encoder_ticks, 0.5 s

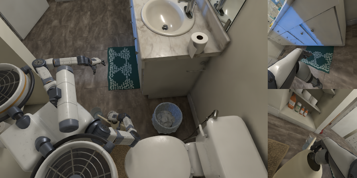R joints 27 26 -84 73 98 -40 -92, 228 6 286, -7 14 -99, -33 93 16, 0, tips 16 50 121, 24 61 124, 4 61 123, -12 55 118, -27 62 109. L joints 80 82 -91 117 56 -53 47, 442 300 592, 0 0 -100, -100 0 0, 96, tips 15 12 123, 21 -106 124, 4 -106 125, -13 -107 122, -28 -104 102. Torso joints 242. Camera 33 -455 1645, 36 33 -87, 64 -77 -3
2359,2347,1096,2874,3161,1597,998,0,16,50,121,24,61,124,4,61,123,-12,55,118,-27,62,109,2954,2976,1012,3382,2691,1450,2586,96,15,12,123,21,-106,124,4,-106,125,-13,-107,122,-28,-104,102,242

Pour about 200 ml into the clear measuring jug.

2380,2356,1156,2808,3269,1442,814,0,18,70,110,20,40,114,5,52,119,-12,53,117,-28,63,109,2954,2976,1012,3382,2690,1450,2586,96,15,12,123,21,-106,124,4,-106,125,-13,-107,122,-28,-104,102,242
